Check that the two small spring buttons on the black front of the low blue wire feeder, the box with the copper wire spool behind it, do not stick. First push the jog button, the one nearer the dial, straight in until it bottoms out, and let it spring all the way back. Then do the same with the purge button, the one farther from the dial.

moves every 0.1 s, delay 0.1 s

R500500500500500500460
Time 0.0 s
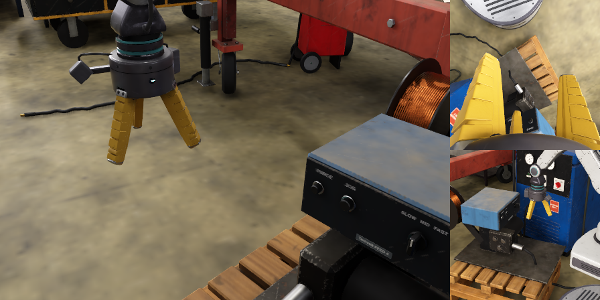C530 R470581401500600500456500590101e429473379

R505502498501501498460
R512507496503502494460
R520512494505503489500
R526515492507505485460
R530516491508505483460
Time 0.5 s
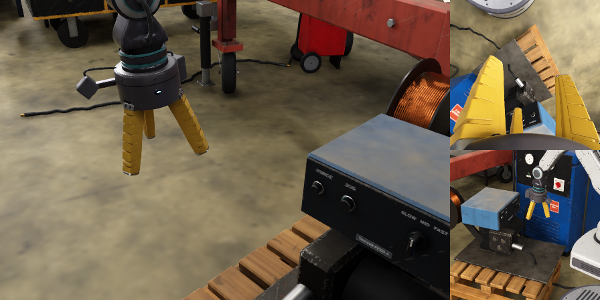C530 R476585399511599505459500591089e430474378

R532517491507505483460
R533517491507505483460
R533518491507505483460
R533518491506504482460
R534517491506504482460
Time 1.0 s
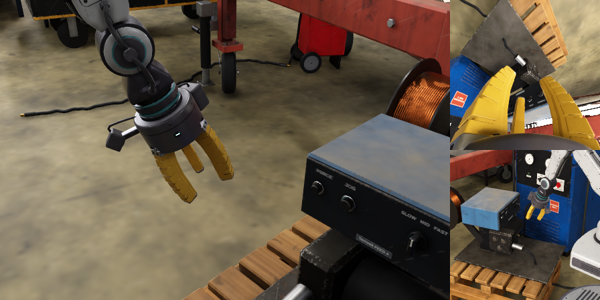C530 R493594395541590515467499595047e438480375

R534517492506504482460
R534517493505503482465
R534516493505503482500
R534515494505503482500
R533515496505502482500
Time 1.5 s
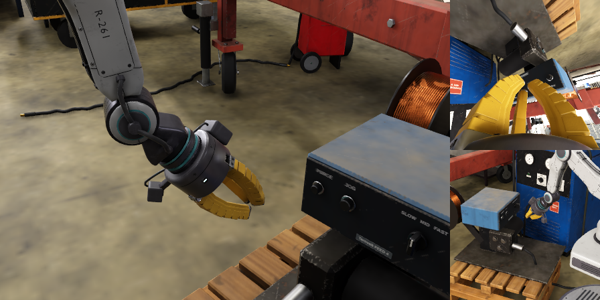C530 R511603392568570520473499596005e450495374

R532514497504502482500
R531513498504502481500
R531512500505501481500
R530511501504501482500
R528510502504501482500
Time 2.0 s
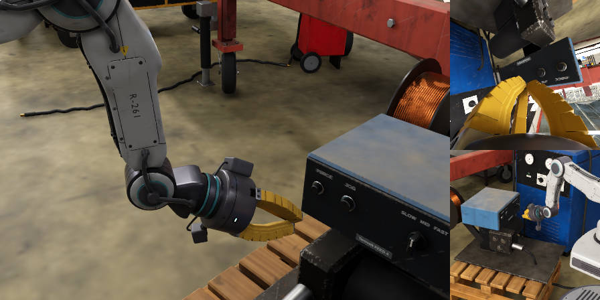C530 R528610392588543523475499597001e460517374

R526508504504500482500
R524506507504500482500
R521504508504499483500
R517503509504499484500
R513501508503499487500
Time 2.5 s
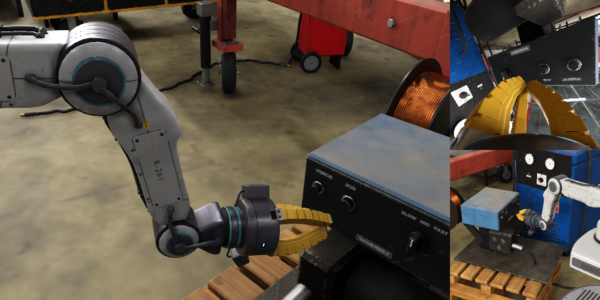C530 R541614395596512525475500597001e463541375

R509500507502499491500
R505499505501499495500
hold
hold
R501500501
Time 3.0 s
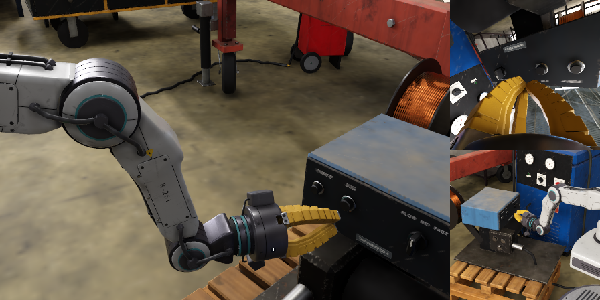C530 R544614397597500526474500597001e461552375

R506501505
R510502510500499500500
R514502513
R514502514500498500500
R512501511
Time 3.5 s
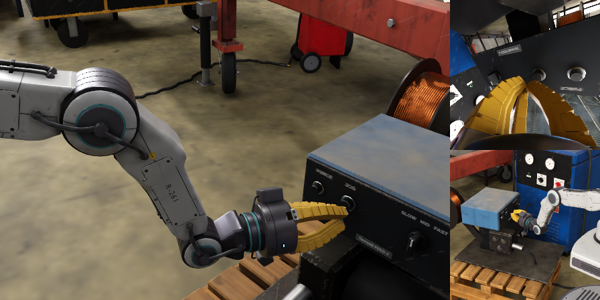C530 R549615402596500527473500596001e461555376

R508500508
R506499506
R505499505500499500500
R504500504
R504500504
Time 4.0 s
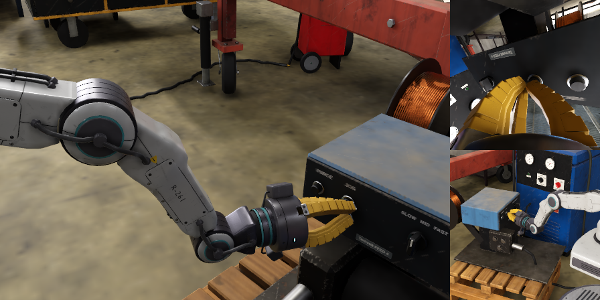C530 R552615405596500529471500596000e459560377

R504500504
hold
hold
R499500499500500500500
R494500495
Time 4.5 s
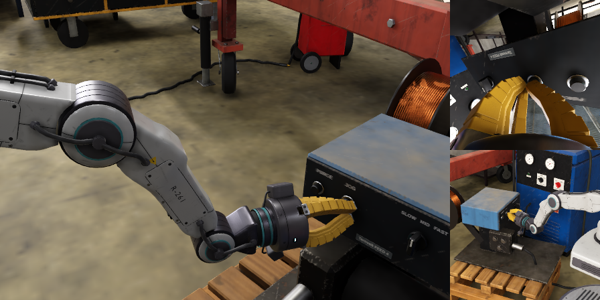C530 R553615405596500529471500596000e459560377

R490499491500501500500
R487499490
R484499496500500500500
R481500505500498500500
R480500514500497500500
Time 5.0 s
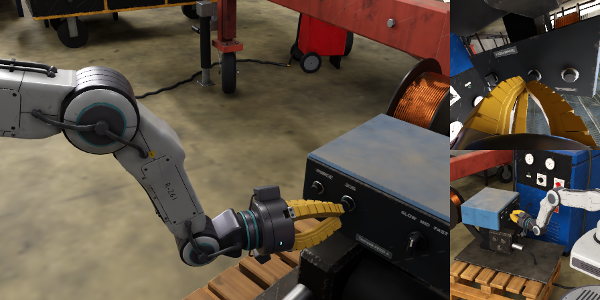C530 R546615403596500529471500596001e460555377

R481500520500496500500
R485500522500496500500
R491500521500496499500
R498499517500497499500
R503499512
